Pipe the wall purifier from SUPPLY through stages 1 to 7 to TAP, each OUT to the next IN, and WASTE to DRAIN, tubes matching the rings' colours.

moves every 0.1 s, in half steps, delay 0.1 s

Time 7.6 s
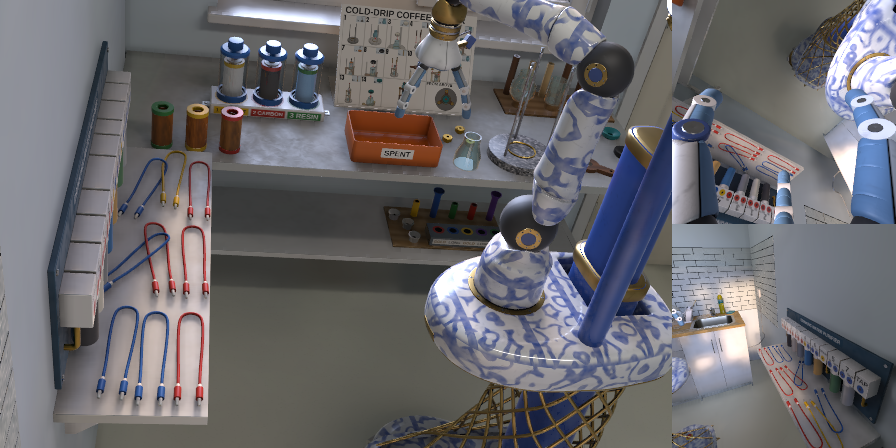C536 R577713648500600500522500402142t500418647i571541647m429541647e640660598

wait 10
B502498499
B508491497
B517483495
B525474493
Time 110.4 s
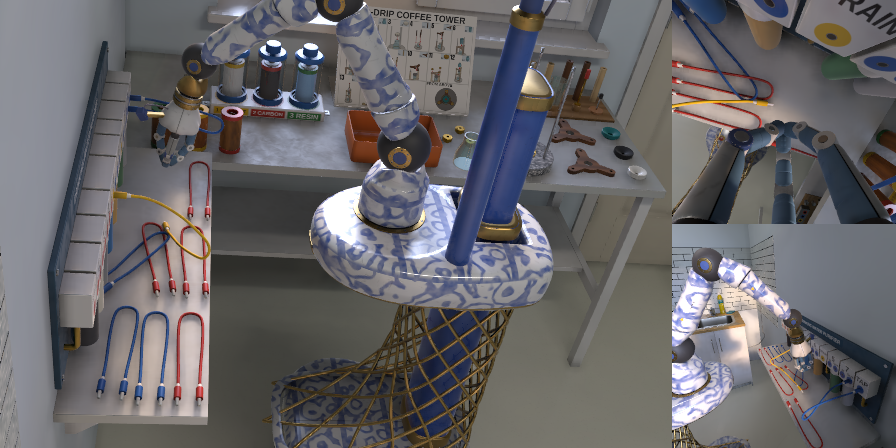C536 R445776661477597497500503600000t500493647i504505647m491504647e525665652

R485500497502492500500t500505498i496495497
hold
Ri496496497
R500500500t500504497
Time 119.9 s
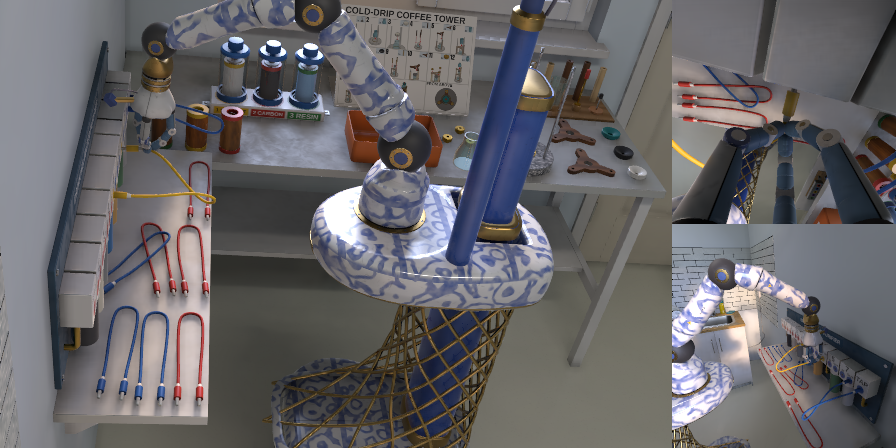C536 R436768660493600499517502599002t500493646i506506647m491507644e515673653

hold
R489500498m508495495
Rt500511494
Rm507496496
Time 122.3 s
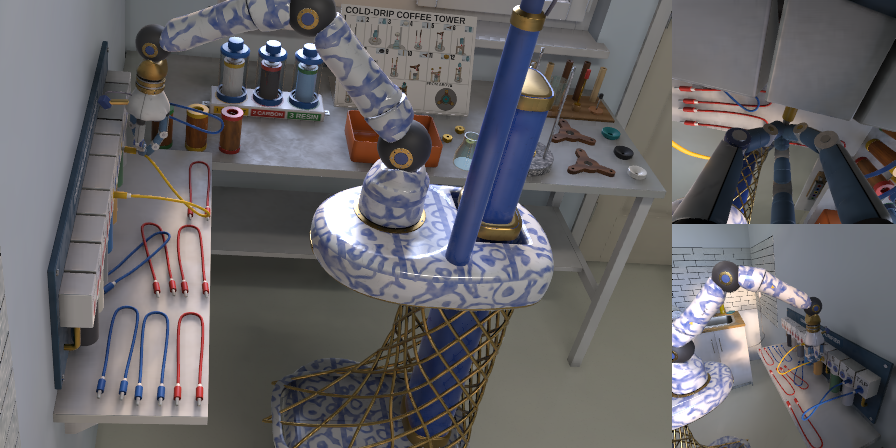C536 R434769659493600500516502599000t500493646i502505645m492502648e513674652

hold
hold
hold
R498504499t500512493
R500502498t500504496i495494495m514495490
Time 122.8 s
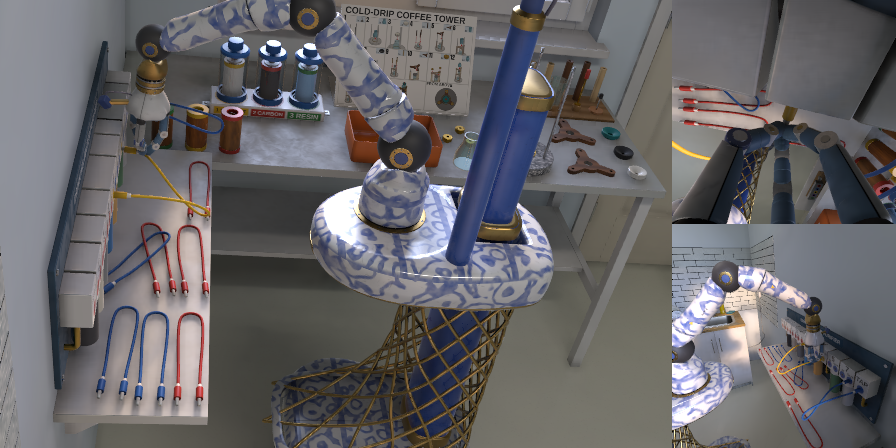C536 R434769659493600499516502599000t500494646i501505645m492502649e513675652

R500502498t500492499i509502500m499504496
R500504498500500502500t500484501i518506502m490509498
R500504498505490511500t500483502m488509499
R502502500507480521500t500490502i514506503m488507500
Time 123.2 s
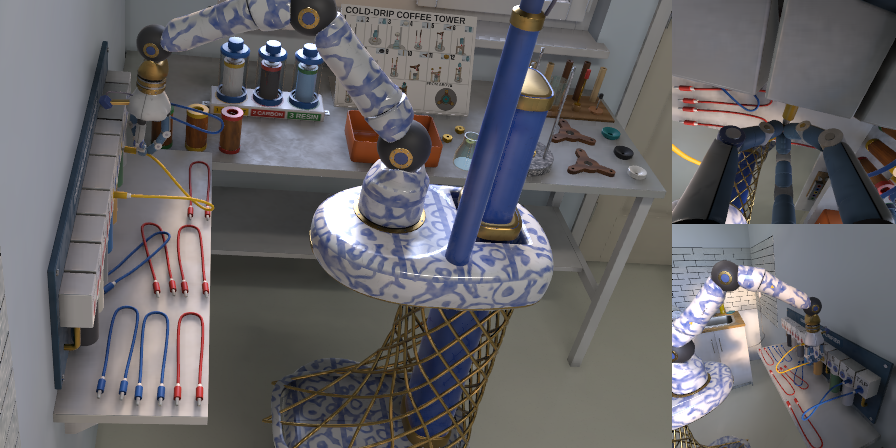C536 R434769659493600500516501599008t500487645i507507644m489506646e513674652

R504500499509472529500i510503502m489506501
R502502500512468534500i507502501m494503501
R500502500514466536500i502500500m500500501
R502502501514466536500i499499499m503498500
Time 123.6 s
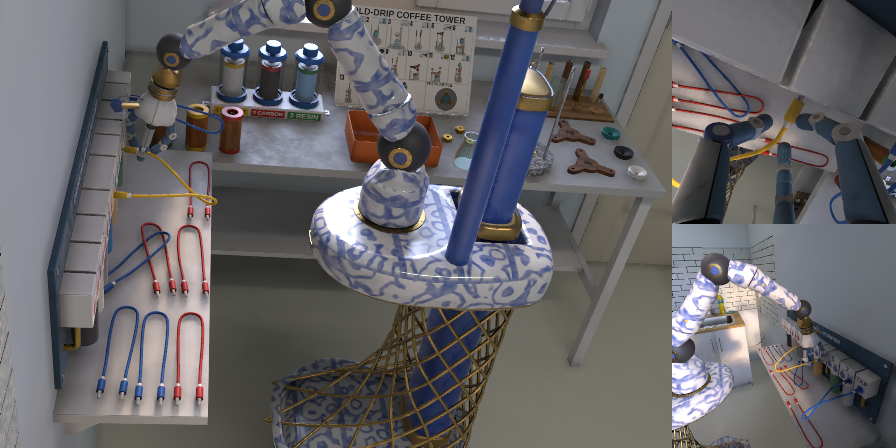C536 R434769658473596503498496600034t500476647i522512647m477514646e521668651

R500504502512466536500i497499499
R500504502512464536500
R500504502514464536500i498498500m501499500
R500504502512466536500i499497500
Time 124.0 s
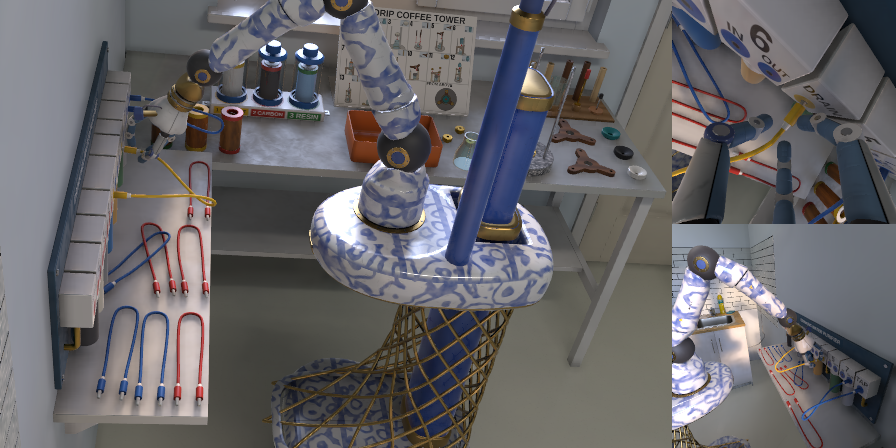C536 R433770659448585502475482595032t500476647i520514647m480512646e528664654

R500504500512468532500i500496500
R500504500510472526500
R500502500506480519500i500496499
R500502500503488514500
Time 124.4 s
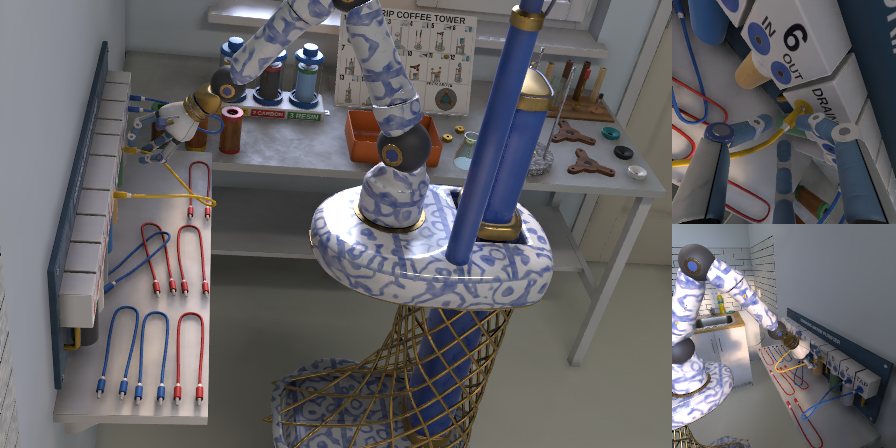C536 R433770659430571495460466585031t500476647i520511647m480512647e531664663

Ri500501500
hold
hold
hold
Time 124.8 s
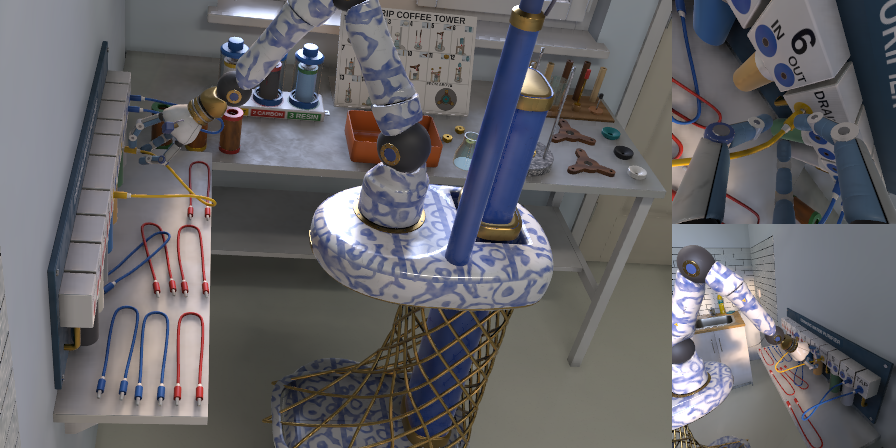C536 R433770659426567493458462583030t500476647i520511646m480512647e531665666

R498500500
R496500501t500504499i498499500m502499500
Rt500506499i496498500m504498500
Rt500506499
Rt500505500i501501500m504497500
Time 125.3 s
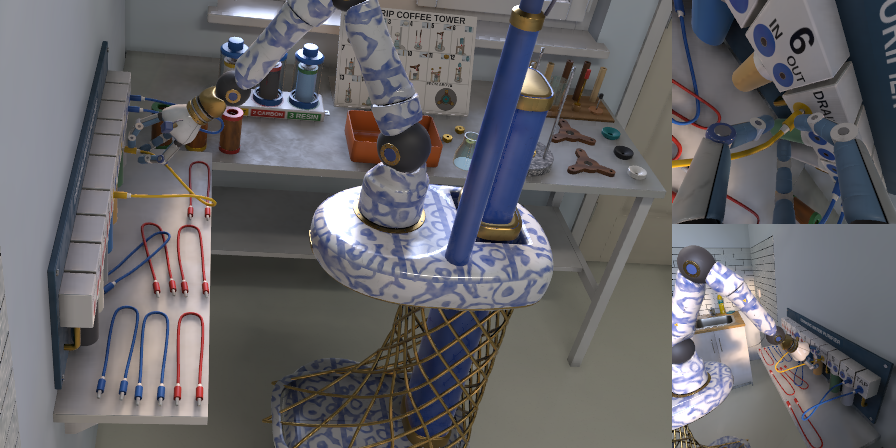C536 R432770659426567493458463583027t500480647i519511647m481511647e531665666

Rt500504500m504497500
Rt500504501m504497500
Rt500504500m505498500
Rt500505500m505498500
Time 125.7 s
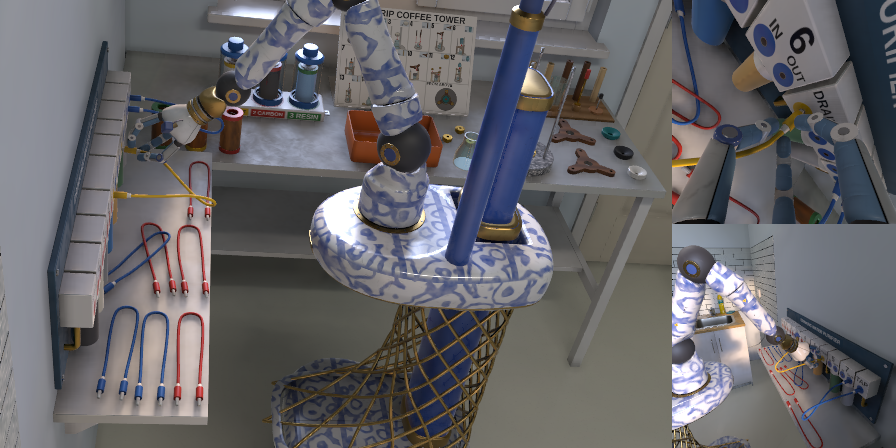C536 R432770659426567493458463583020t500485647i520511647m486508647e531665666

Rt500506500m505498500
Rt500500499m505497500
Rm505497500
Rt500502499i499499500m501499499
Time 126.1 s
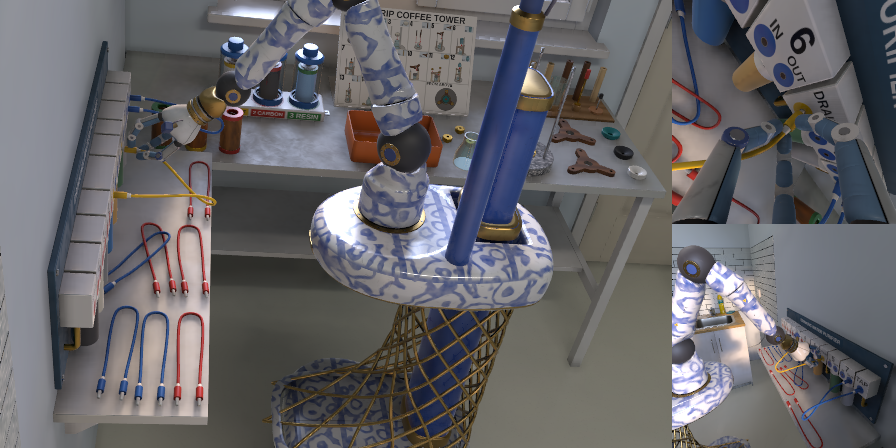C536 R432770659426567493458463583014t500489647i520512647m491505647e531665666

Rt500510497i491495496m509495494
Rt500514494i486492493m513492490
R498500500t500515493i484490492m515491489
R494502501t500515492i482489491m517489488
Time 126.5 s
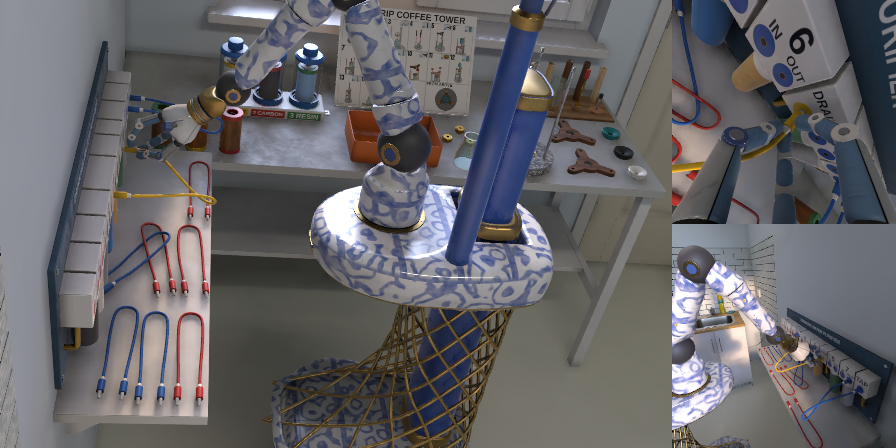C536 R432770659426567493458463583011t500491646i519511646m493505646e531665666

R490504500t500516491i480488489m519488486
R484504500500500498500t500517490i478487488m521486484
R478506501t500518489i477487487m521486483
R476508502
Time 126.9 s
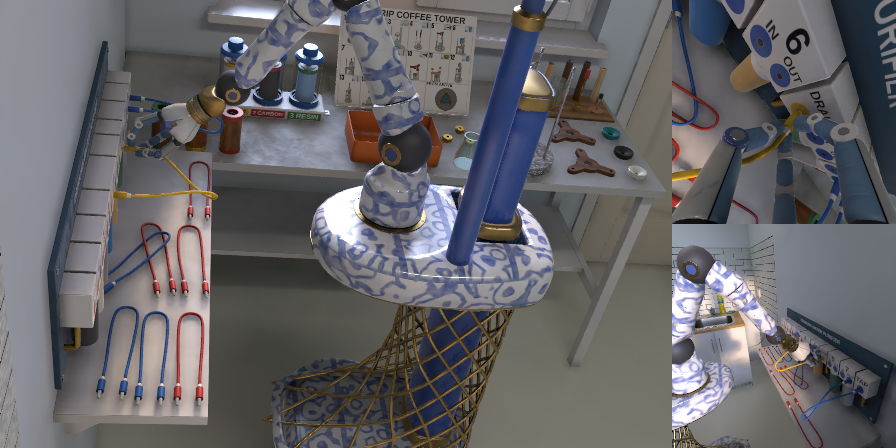C536 R432770659425566493458462583009t500492646i518510645m494505646e530666667

R471508500i478488488
R469508499
R467510499
R465510498
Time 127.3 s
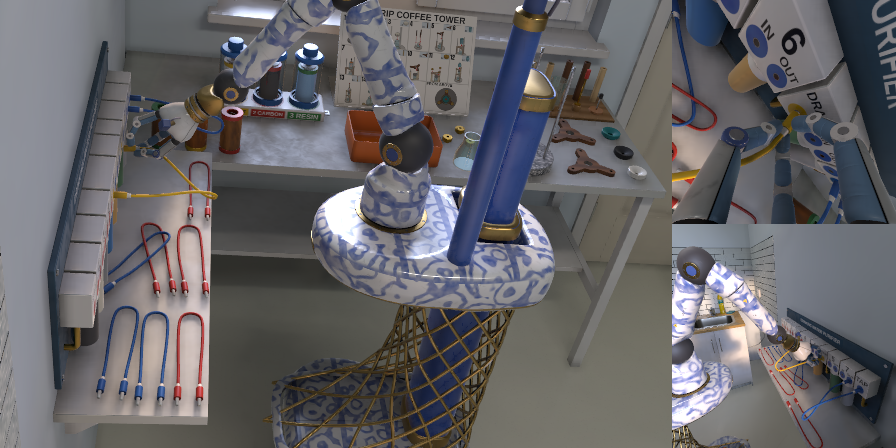C536 R431769660426566492458463583008t500490646i517508644m493502645e529666667

hold
R473508498
hold
hold
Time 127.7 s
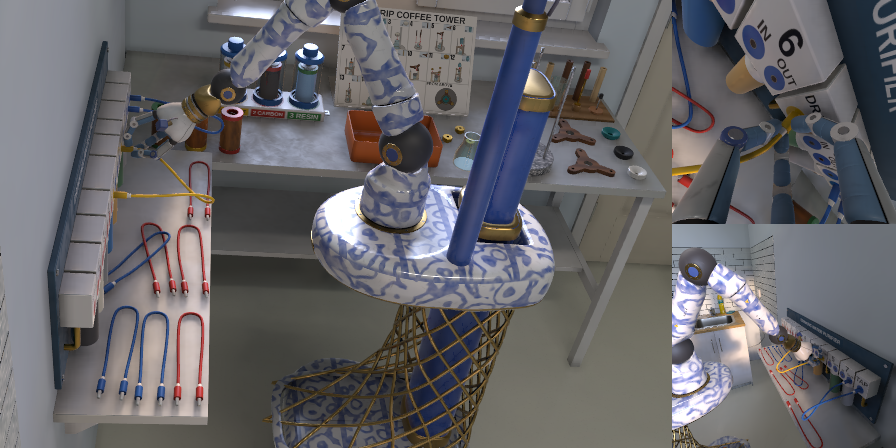C536 R429770659426566492458463583009t500489647i517508643m492501645e528667667

R475506500
R481506498
R487506499
R498506499
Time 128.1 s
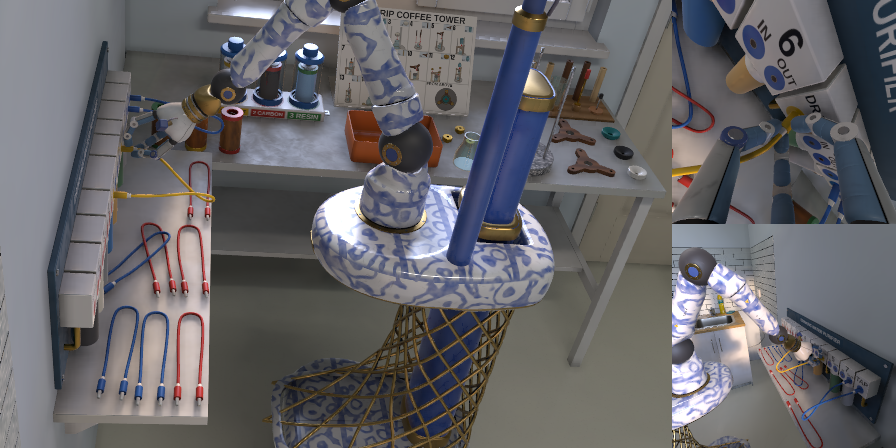C536 R429770659426566492458463583009t500489647i517508643m492501645e529667667

R504504499
R506504499
R506504499
hold
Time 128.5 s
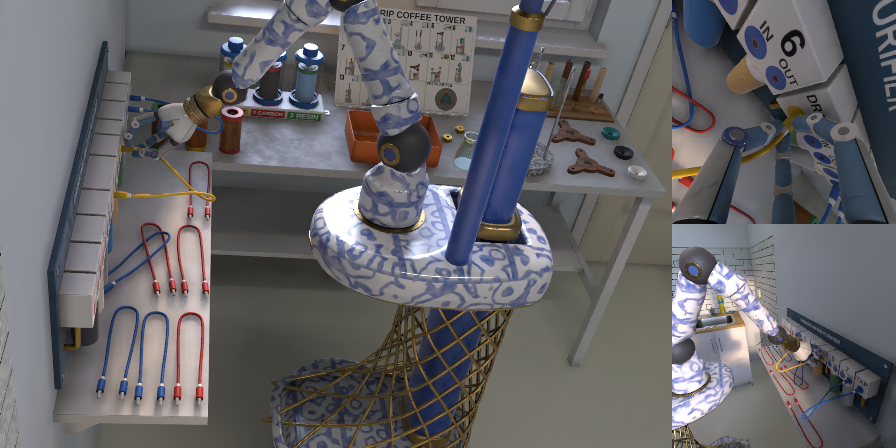C536 R430770659425566492458462583009t500490646i518509645m493503645e529666667

hold
hold
R500500500500500500500
hold
hold
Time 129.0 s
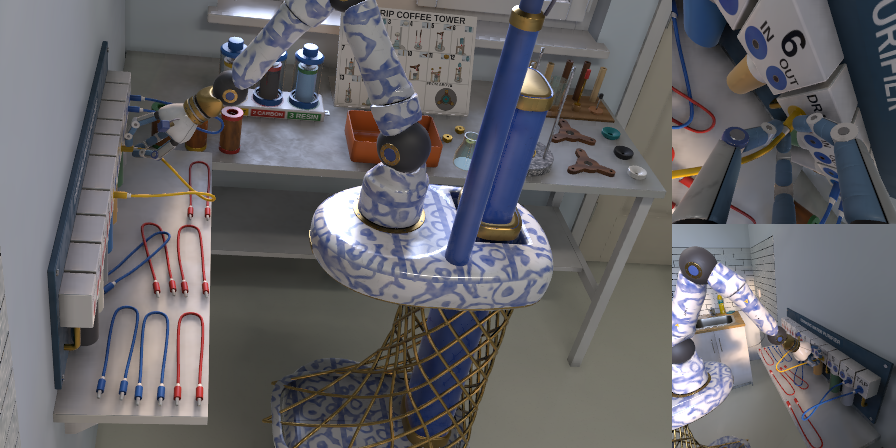C536 R430770659425565492459462583009t500491646i518510645m494503645e530666667

hold
R502500501t500518489i479489488m520489485
R506502501499500496500t500509494i485492494m511494492
R508504500501500494500t500497498i494497499m497502499
Rt500491500i498500501m490506501
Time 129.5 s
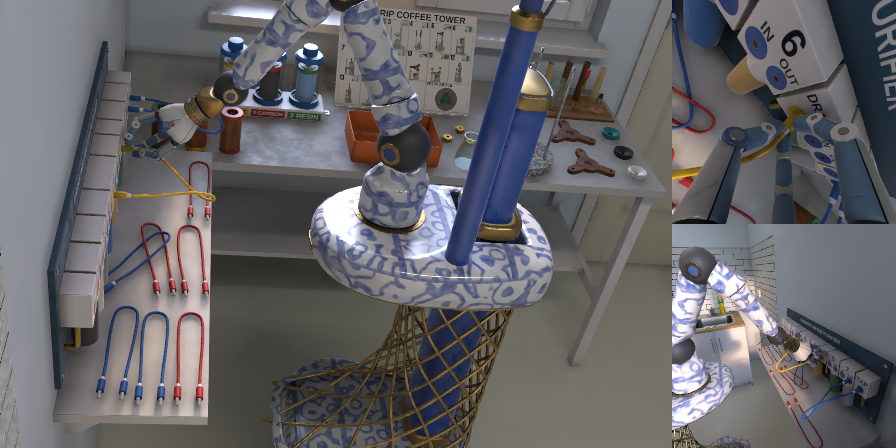C536 R430770659425565492459462583010t500490646i518510645m493504645e530666667

Rt500490500i498500501m489506501
Rt500492501i497499501m491505502
Rt500497501i496498500m496502501
R502502500t500500501i495498499m499500500
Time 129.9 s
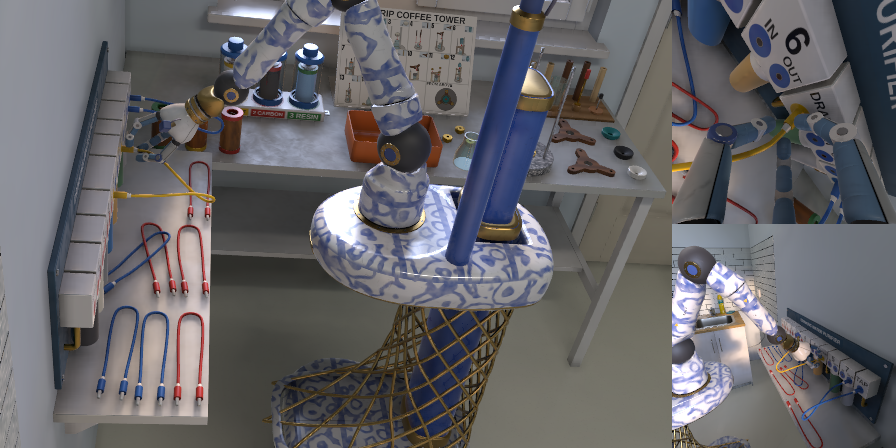C536 R431770659426567492458463583025t500480646i519511648m483510646e530666667

R502502500t500501500i495498499m501500500
R504498499i494498498
R508490500501498498500i493497498
R519474502506492499500
R535462492514484497500i497498499
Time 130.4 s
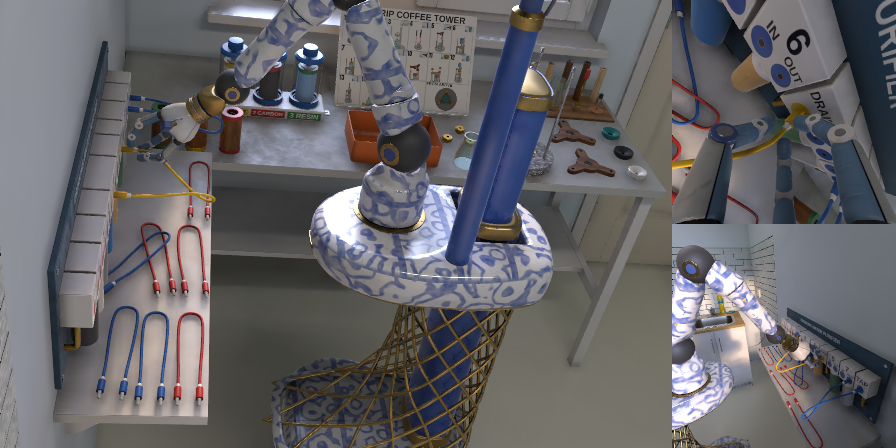C536 R432769659426567492457463582022t500481647i516510647m484510646e531665667

R552464459521476495500i502500500
R562474424527470494500i503501500
R566486403529466493500
R564494397529466493500
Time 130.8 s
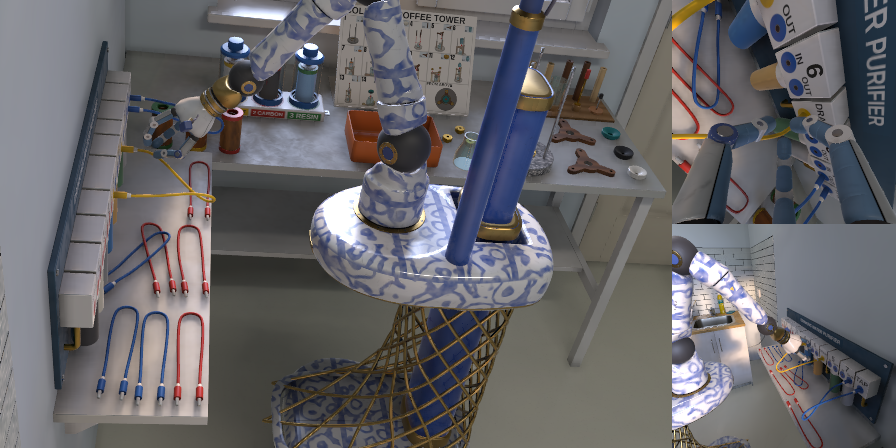C536 R442762651430570491444453568021t500481646i515509646m484510646e542658660

R559498400525470494500
R552498406523472495500t500502500i499499500m501499500
R539500429518480496500t500505500i496498500m504497500
R526500455511488495500
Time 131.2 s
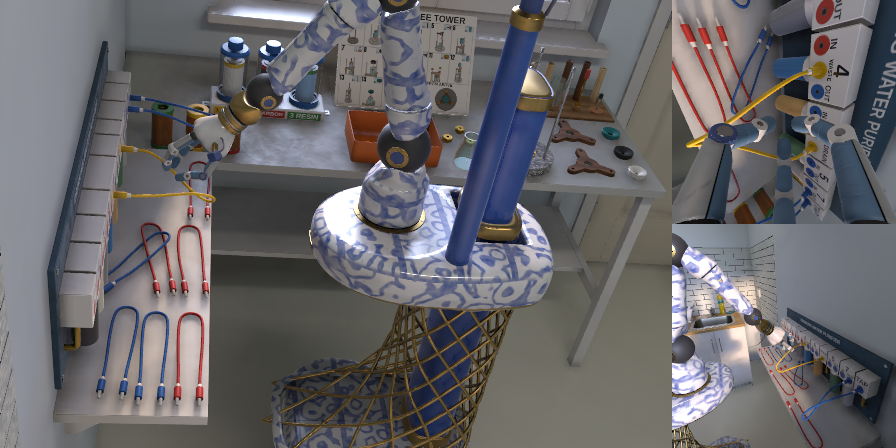C536 R455761631434575490429444543022t500481646i516509646m484510646e551654644

R517500467507490496500t500505500i496498500m504498500
R516500470506490499500t500505500i496498500m504498500
R518500471508492498500t500505500i496498500m504498500
R518500471508492498500t500505500i496498500m504497500
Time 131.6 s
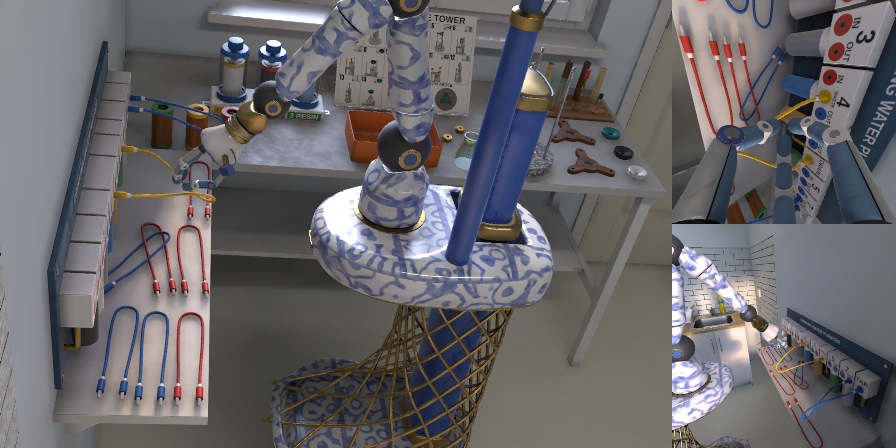C536 R460762623437577490425443533011t500487647i512507646m488507647e554653639

R516500470508492498500t500505500i496497500m504497500
R516502470508492498500t500505500i496497500m505497500
R515508460513486495500t500504500i496497500m505497500
R517516449519480495500t500503499i497498498m504498498
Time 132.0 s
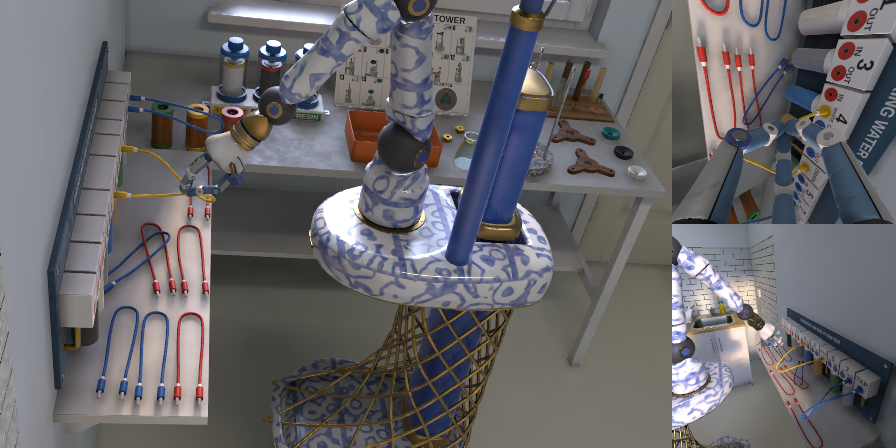C536 R464762617438578490423442526001t500493647i508505647m492504647e557653635

R512520446522478497500t500506497i494496496m506496496
R496526466516482498500t500506497i493496496m507496496
R482532486512488497500i494496497
R474534496510490498500m506496497e448512498
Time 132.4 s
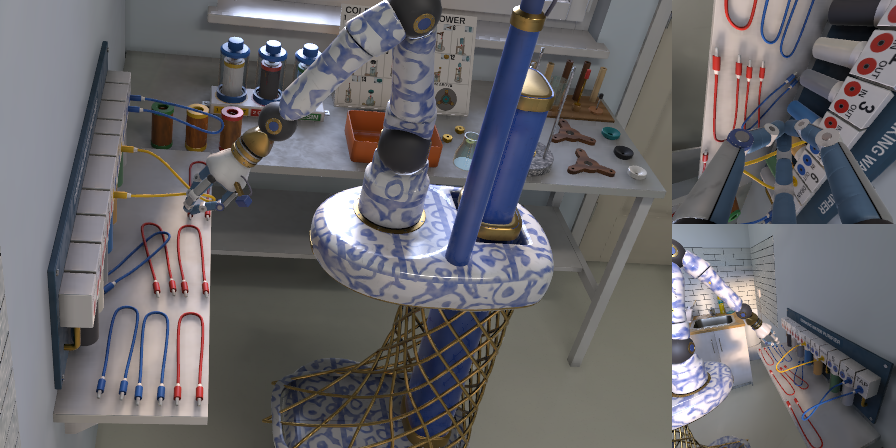C536 R466766607441581492419442507000t500494647i507504647m493504647e556655623

R476534493508490498500e446512504
R477534497508490498500e447514502
R462552494508490498500e425526497
R440580491508492498500e392548496
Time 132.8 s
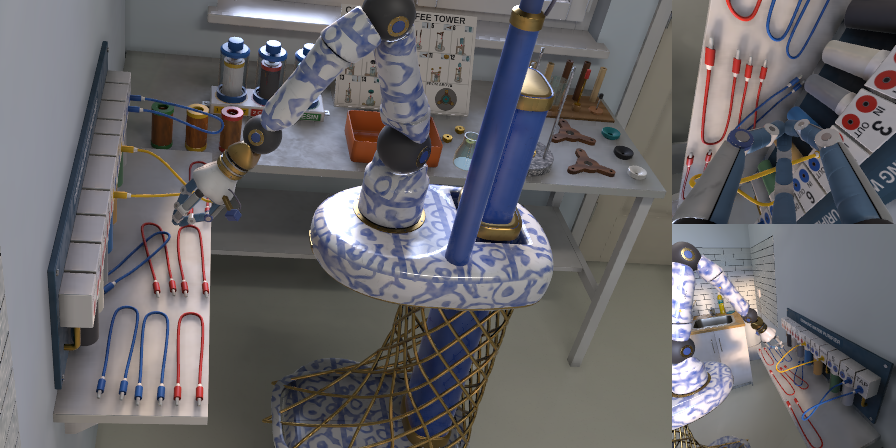C536 R461774607443582494418443497000t500494647i507504647m493504647e545658622

R426598492504494499500e376566498
R424602493m506497497e379574501
R434586499t500505498i494497497e399570509
R443566511
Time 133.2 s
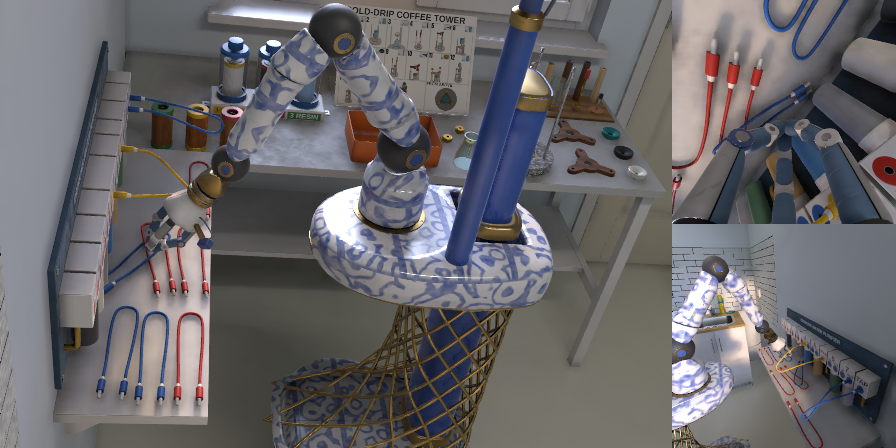C536 R447794605445583495417444491000t500494647i507504647m493504647e521671620

R455540521
R469522524
R481508517
R490504511t500504497
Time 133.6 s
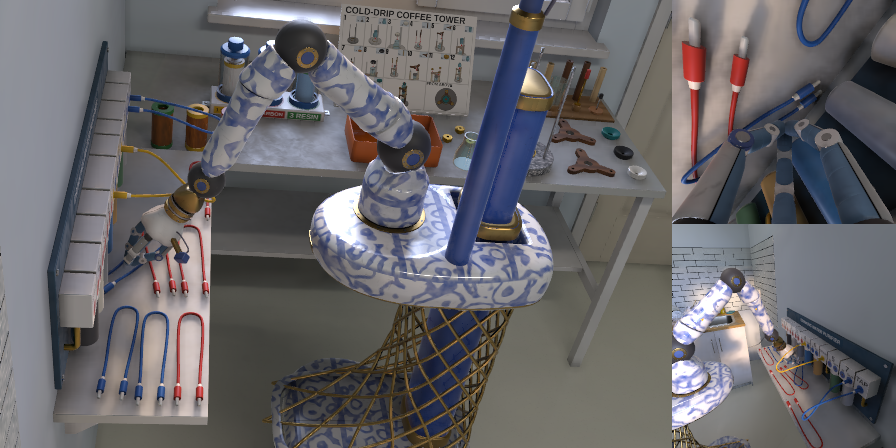C536 R437804608444583494417444491000t500494647i507505647m493505648e509680624

hold
Rm505497497
Ri495497497
hold
hold
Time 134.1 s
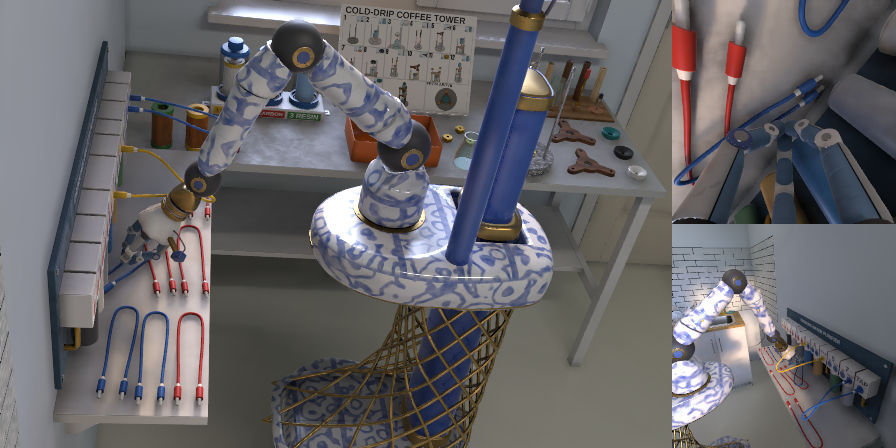C536 R436804609444583494418444491000t500493647i507504647m493504647e508681625

R497506503
R493514504
R489520505500500502500t500504498
R489524507
R489524505
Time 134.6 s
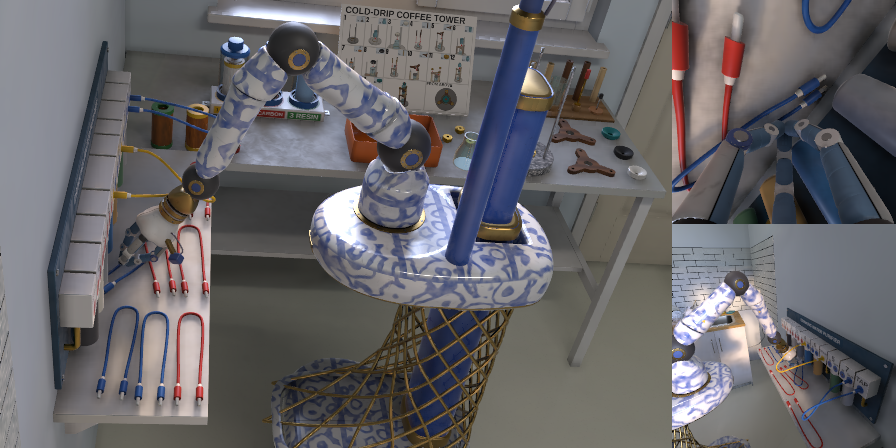C536 R434807610444583494418444491000t500493647i507504647m493504647e506683626

R488522503500500502500
R490516500
R492512500
R500506500499500496500
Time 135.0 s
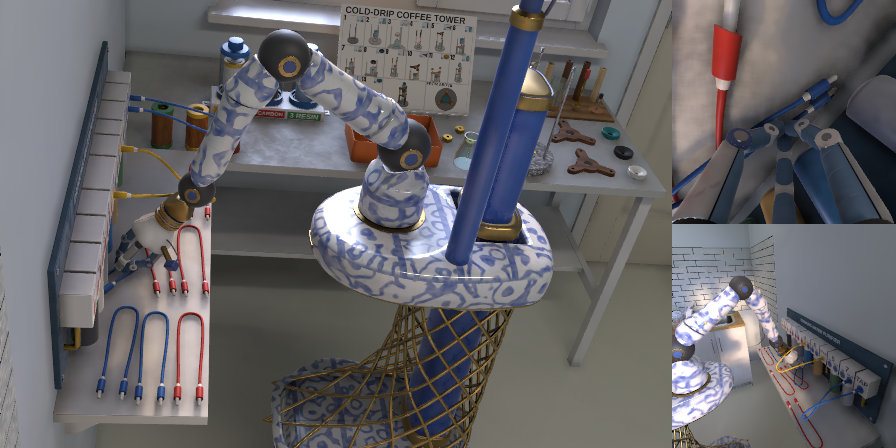C536 R432812611443582494418443491000t500493647i507504647m493504647e502687626

R510500500500500492500
R521498501501500485500
R530500503502500481500t500506497i492496496m508496495
R534500504503500477500t500508496i490494494m510495494
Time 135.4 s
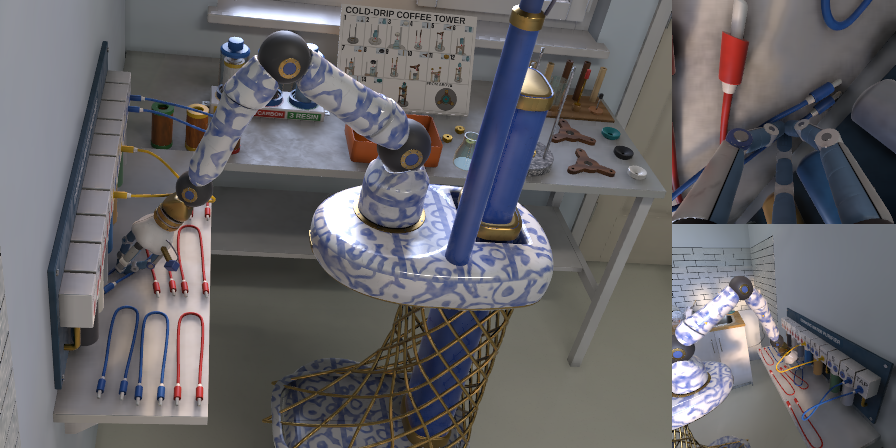C536 R433812611446584494416446491000t500493647i507504647m493504647e503687625

R536500504503500477500m510494494
R530498503503500479500
R523498503502502483500
R512492499t500508496
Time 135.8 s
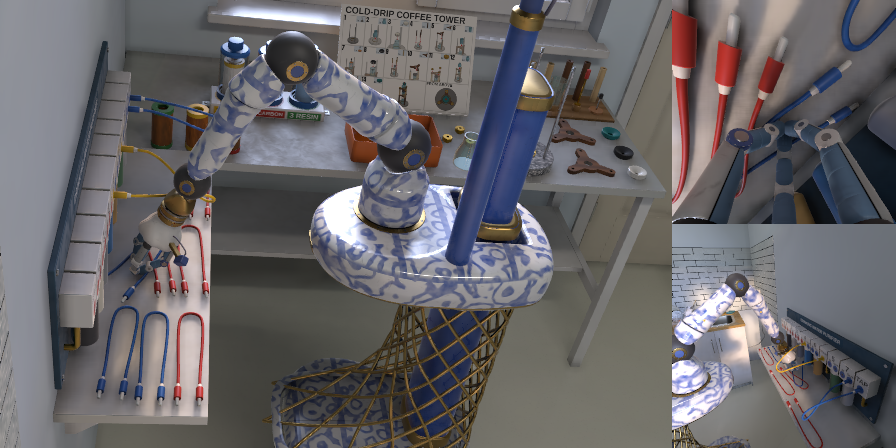C536 R441813612462592496408462490000t500494647i506504647m494504647e506685620

R502484500
R498476500500502498500t500505497i493495495m507495495
R497470497499504496500t500497499i501500498m499500498
R500472490500516490500t500489500i508504500m492504500
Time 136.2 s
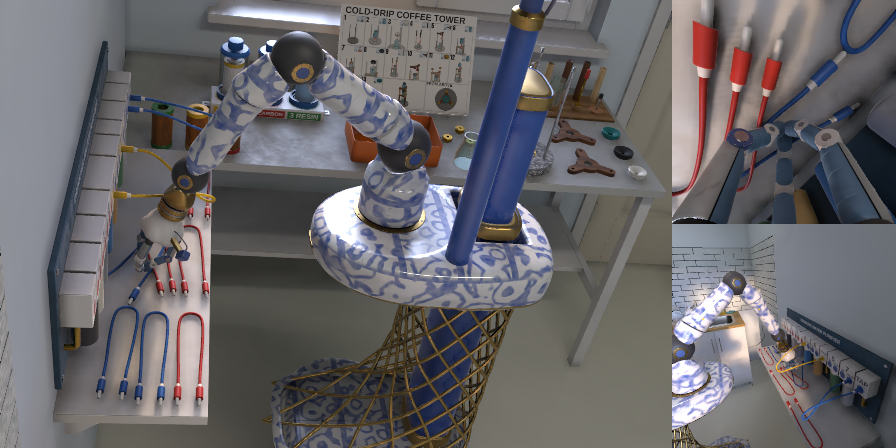C536 R443810612466594496406466491000t500494647i506504647m494504647e509683617

R503480485498530482500t500488500i510506500m490506500
R506484480497538476500
R508484480496540474500
R508486480497538476500
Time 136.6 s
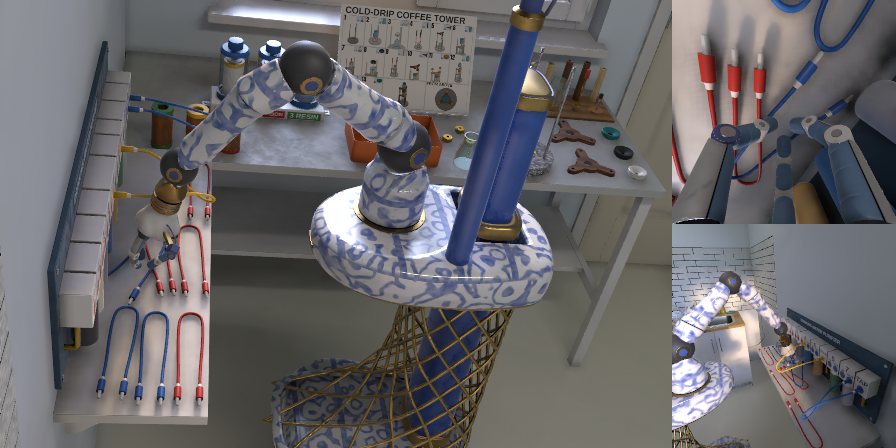C536 R443805609475597500403475506016t500483646i513508646m487508646e513684608

R507490484497532480500
R506494488497524486500
R504494491498516490500
R503496495499510494500
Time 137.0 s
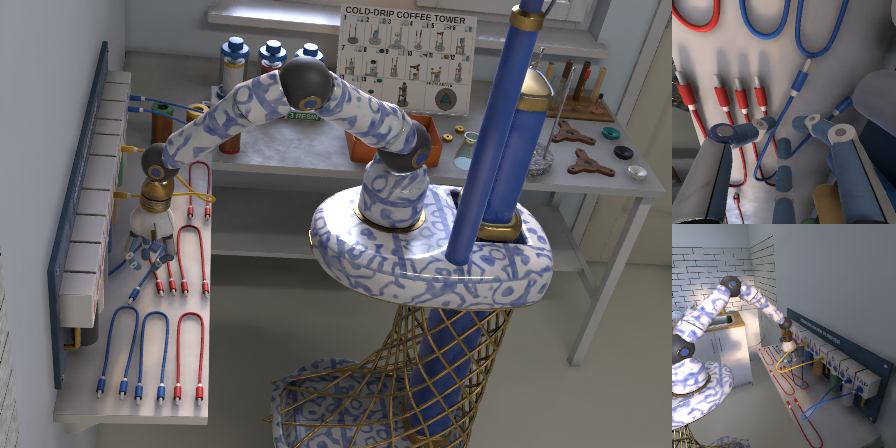C536 R445803605492600501406492533023t500481646i517510646m483510647e513687602

hold
R500500500500502498500
hold
hold
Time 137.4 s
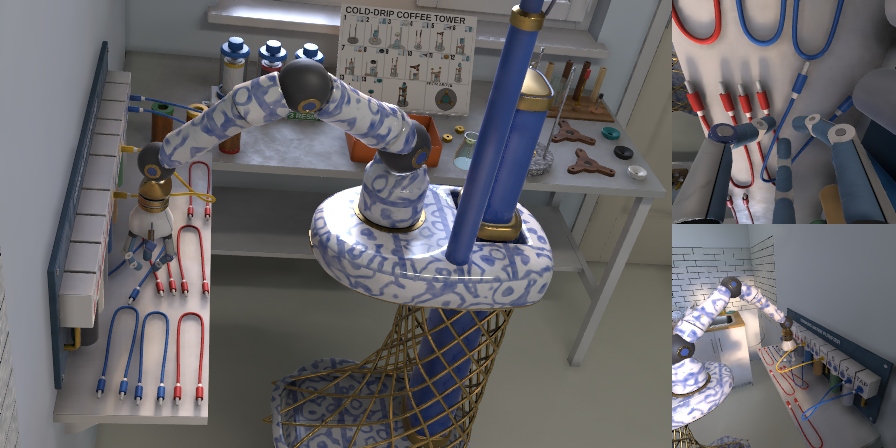C536 R446802605495600501407495538023t500481646i517510646m483510647e512688602

hold
R495508497500494500500
R488518494500486500500
R486526493500482500500
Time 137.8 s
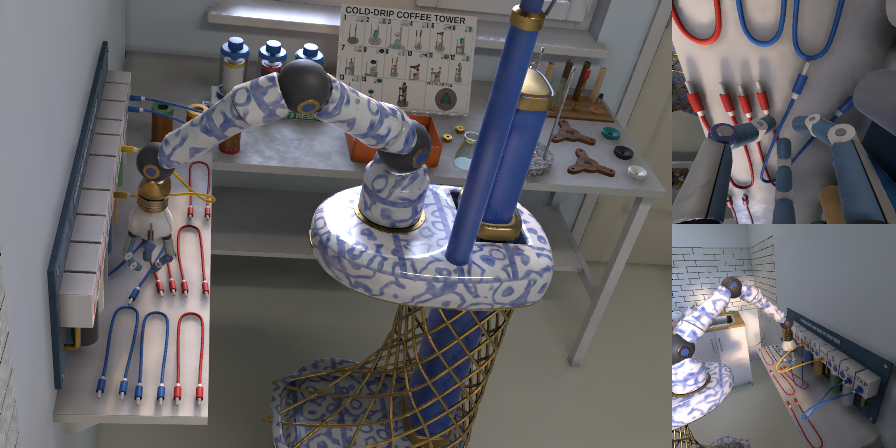C536 R445803604495600501407495536023t500481646i517510646m483510647e512689602

R488528493500480502500
R488526494500484502500
R493526496502490500500
R495520497
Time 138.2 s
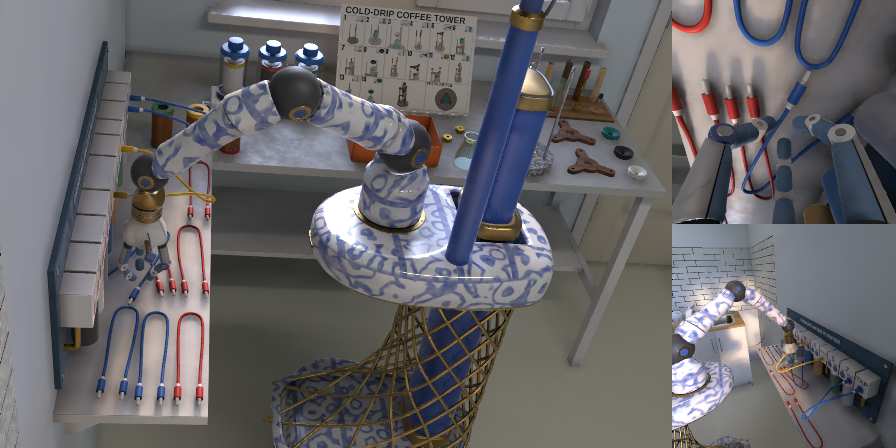C536 R443809603495600501403495524023t500481646i517510646m483510647e508693602

R500516500t500503500i498499500m502499500
R500512500t500503499i497498499m503498499
R502510500t500507497i491494496m510494495
R502506500t500504500i497498500m503498500
